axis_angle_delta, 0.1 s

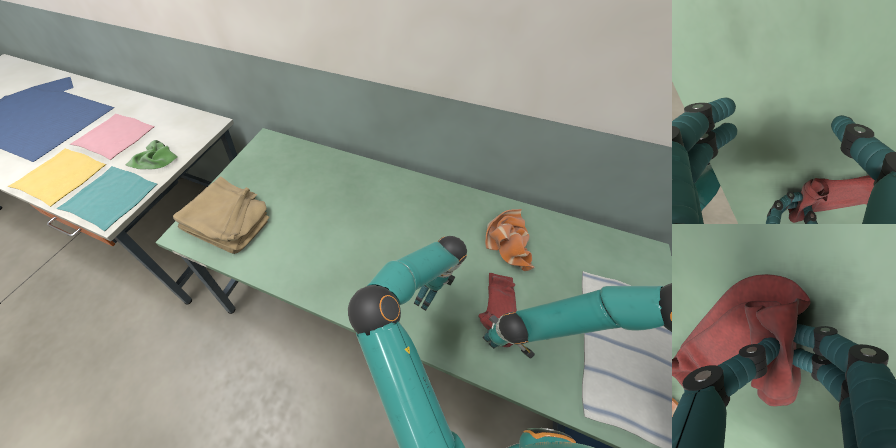R 440 -61 830, 24 -27 -93, -58 72 -37, 7, tips 0 -12 145, 12 13 146, -12 12 147. L 533 156 916, -1 0 -100, 83 -56 -1, 79, tips 0 49 145, 12 -47 147, -12 -48 147. Base. Camera 148 421 1786, 59 2 -81, 2 -100 -1

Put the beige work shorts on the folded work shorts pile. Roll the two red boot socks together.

right position: -1.0 0.3 0.5; rotation: 0.57 0.64 0.51 3.9; gripper: 0.0; thumb: 0.0 2.0 -1.0; index: 0.0 -1.3 -0.5; middle: 0.0 -1.5 -0.6
left position: 0.0 0.0 0.0; gripper: 8.0; thumb: 0.0 0.0 0.0; index: 0.0 -0.1 0.0; middle: 0.0 0.0 0.0
base: 0.0 0.0 0.0
